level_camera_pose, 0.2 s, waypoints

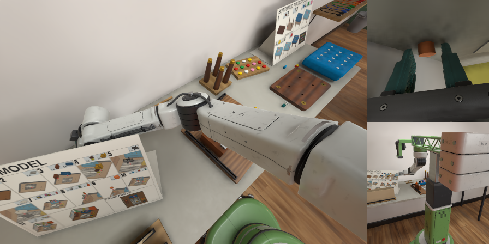R -456 534 182, -69 69 -21, 29 0 -96, 38. Base. Head -37 60. Camera 555, 0 87 50, 100 0 0
R386633295431569479529500404038 B500500500 E500500

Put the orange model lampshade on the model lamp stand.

R386633295431569480529501404016
